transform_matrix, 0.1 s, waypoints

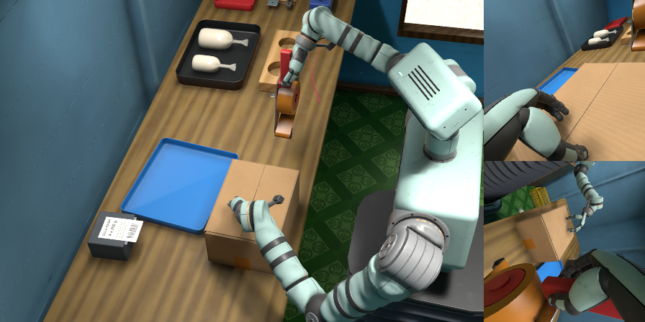R 450 -482 283, 46 1 -89, 2 100 2, 16, tips 13 24 105, 18 53 105, 4 53 105. L 458 -51 159, -12 -35 -93, -89 45 -5, 51, tips 13 -7 104, 18 -70 106, 3 -71 106. Base. Camera 95 1007 1585, 22 -64 -73, -96 -27 -5
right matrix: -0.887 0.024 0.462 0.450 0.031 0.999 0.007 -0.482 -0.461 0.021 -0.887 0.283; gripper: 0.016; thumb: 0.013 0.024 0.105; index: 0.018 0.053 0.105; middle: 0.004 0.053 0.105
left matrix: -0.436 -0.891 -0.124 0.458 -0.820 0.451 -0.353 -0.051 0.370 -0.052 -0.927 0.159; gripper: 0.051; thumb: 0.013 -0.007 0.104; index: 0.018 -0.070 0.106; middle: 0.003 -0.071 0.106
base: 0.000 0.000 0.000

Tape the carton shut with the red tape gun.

right matrix: -0.887 0.024 0.462 0.451 0.030 1.000 0.006 -0.482 -0.461 0.019 -0.887 0.283; gripper: 0.001; thumb: 0.014 0.052 0.093; index: 0.016 0.037 0.098; middle: 0.004 0.044 0.101
left matrix: -0.442 -0.888 -0.127 0.458 -0.816 0.456 -0.354 -0.060 0.372 -0.053 -0.927 0.154; gripper: 0.053; index: 0.018 -0.071 0.106; middle: 0.003 -0.074 0.107
base: 0.001 0.008 -0.001
